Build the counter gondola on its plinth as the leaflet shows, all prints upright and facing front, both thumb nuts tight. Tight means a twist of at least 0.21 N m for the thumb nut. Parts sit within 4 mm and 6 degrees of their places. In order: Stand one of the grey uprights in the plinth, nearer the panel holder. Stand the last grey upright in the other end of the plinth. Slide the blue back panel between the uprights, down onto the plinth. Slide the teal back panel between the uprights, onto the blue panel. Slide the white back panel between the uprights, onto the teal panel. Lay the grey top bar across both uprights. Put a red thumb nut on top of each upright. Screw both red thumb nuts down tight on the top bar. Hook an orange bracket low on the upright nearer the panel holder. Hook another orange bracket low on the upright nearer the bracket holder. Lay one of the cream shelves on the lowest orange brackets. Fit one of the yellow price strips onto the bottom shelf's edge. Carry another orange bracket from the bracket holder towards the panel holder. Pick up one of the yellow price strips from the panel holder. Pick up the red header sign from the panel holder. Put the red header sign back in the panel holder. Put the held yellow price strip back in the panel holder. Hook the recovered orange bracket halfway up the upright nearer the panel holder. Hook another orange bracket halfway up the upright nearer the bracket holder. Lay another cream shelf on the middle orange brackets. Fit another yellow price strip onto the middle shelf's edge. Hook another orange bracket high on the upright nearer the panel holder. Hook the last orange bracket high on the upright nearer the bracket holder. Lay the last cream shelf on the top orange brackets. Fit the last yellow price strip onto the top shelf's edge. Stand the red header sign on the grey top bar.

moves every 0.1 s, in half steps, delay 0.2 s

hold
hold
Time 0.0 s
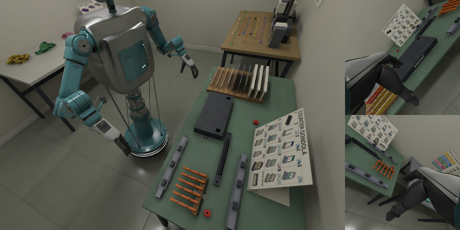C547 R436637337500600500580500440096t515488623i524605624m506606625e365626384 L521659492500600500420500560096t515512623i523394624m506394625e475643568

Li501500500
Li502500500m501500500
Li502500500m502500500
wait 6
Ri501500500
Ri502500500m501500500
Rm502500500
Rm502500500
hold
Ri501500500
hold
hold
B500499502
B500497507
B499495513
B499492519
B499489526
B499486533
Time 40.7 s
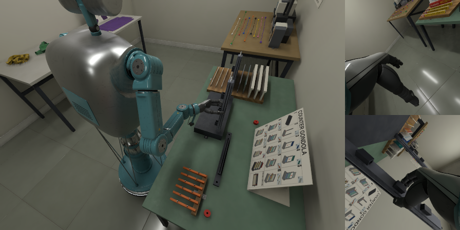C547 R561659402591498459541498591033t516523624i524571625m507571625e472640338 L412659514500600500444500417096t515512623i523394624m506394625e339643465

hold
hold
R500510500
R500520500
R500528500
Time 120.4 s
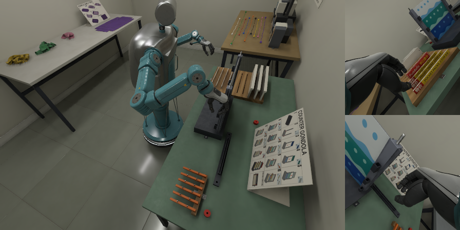C547 R545640380500600496597499475018t515531624i524563625m507564625e458626384 L577677594535587465438550561030t515475625i523430625m506431625e480669629

Le501512496
R498498499 L497498501
L497502501
hold
hold
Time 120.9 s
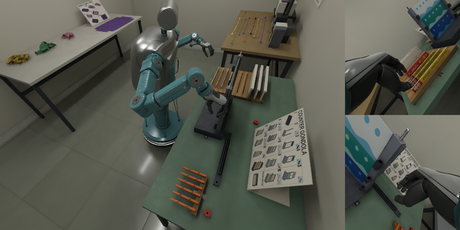C547 R545641380500600496597499475018t515531624i524563625m507564625e458628384 L577679594536587465438550561030t515475625i523430625m506430625e480672628

R504512495503502499500t500494501i500506501m499505500
R511528489505502498500m499506500
R519552479510504495500t500495500i500505500
R527574469515506493500m500502500
R531590463518508492500
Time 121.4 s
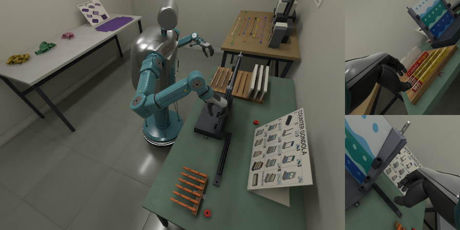C547 R547647378502600501596498473029t515525625i524569626m506569625e457630384 L577679594536587465438550561030t515475625i523430625m506430625e480672628

R535596460520508493500
R537598460520508493500
R537600460520508493500
R534602462520508493500
R531604465520510493500
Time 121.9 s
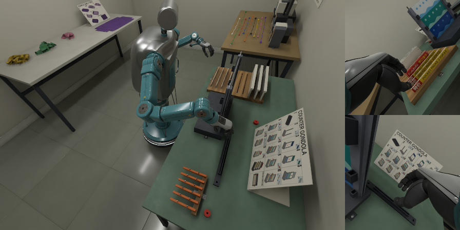C547 R557675368509597521594498466030t515525624i524570625m506569625e463646388 L577679594536587465438550561030t515475625i523430625m506431625e480672628

R527602469518510492500
R522596476515508493500
R516580480513506494500
R512564485510504495500
R508544490508504497500
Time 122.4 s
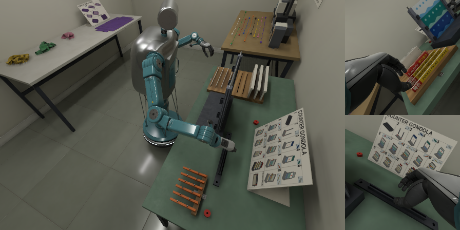C547 R563698362516592535591499459030t515525624i524570625m506569625e474657394 L577679594536587465438550561030t515475625i523430625m506430625e480672628

R504526495
R503512499
R500504500500500500500
hold
hold
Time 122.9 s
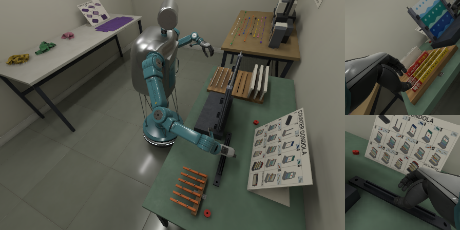C547 R565704361518591538591500458030t515525624i524570625m506569625e478660395 L577679594536587465438550561030t515475625i523430625m506430625e480672628

hold
R500508500
R498518499
R497530501
R497536501
R500530500
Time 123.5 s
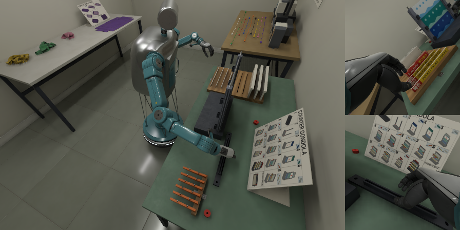C547 R564708361518591538591500458030t515525624i524570625m506569625e478661396 L577679594536587465438550561030t515475625i523430625m506430625e480672628

R500518500
hold
R500502500
hold
hold
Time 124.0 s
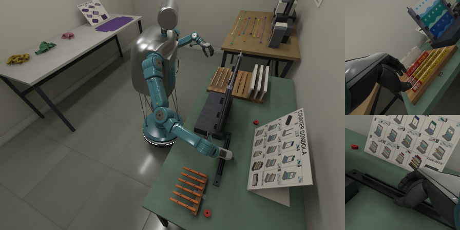C547 R564712361518591538591500458030t515525624i524570625m506569625e479662397 L577679594536587465438550561030t515475625i523430625m506431625e480672628

Rt500503500i500498500m500497500
Rt500505500i500495500m500495500
Rm500495500
Rt500504500i500495500m500495500
Rt500504500i500495500m500497500
Ri500495500m500500499
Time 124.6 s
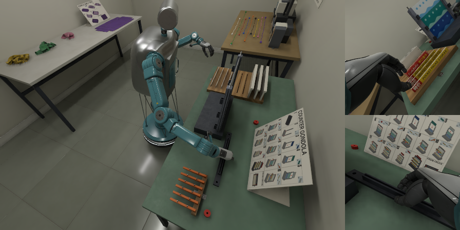C547 R564712361518591538591500458020t515529624i524564625m506565626e479662397 L577679594536587465438550561030t515475625i523430625m506430625e480672628

Rt500503500i500495500
Rt500504500i500495500m500501500
Rt500499500i500495500
Rt500503499i499498499m500499500
Rt501510497i498495498m500495498
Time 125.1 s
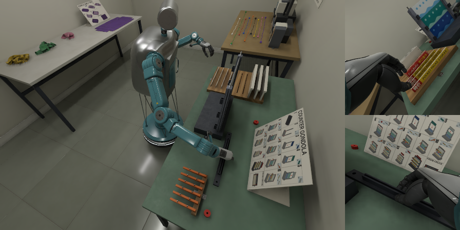C547 R564712361518591538591500458015t515532625i525558626m506565625e479662397 L577679594536587465438550561030t515475625i523430625m506430625e480672628

Rt502518494i498493497m500492497
Rt502518494
Ri499491497m499492497
R500498500
R500488500
R500470500
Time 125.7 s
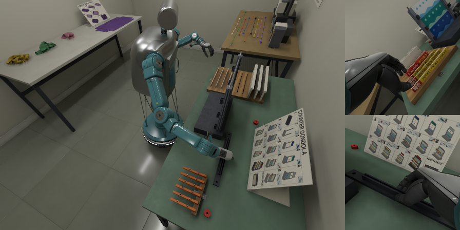C547 R564712361518591538591500458011t515534624i524558625m506563625e479662397 L577679594536587465438550561030t515475625i523430625m506430625e480672628

R499440502
R500416506502500501500
R500400517507502505500 L500500500
R503396531512502507500
R512398541512500507500
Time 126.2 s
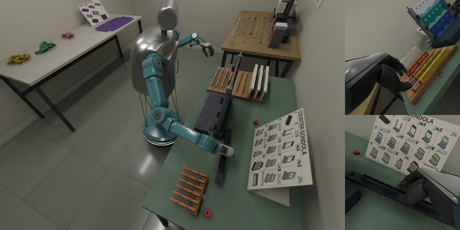C547 R564699362517590539591501458011t515535624i524558626m506563625e475657394 L577679594536587465438550561030t515475625i523430625m506431625e480672628

R522400545512500509500
R532402544510500508500
R537402544509498505500
R542406546509498505500
R544408547508498507500
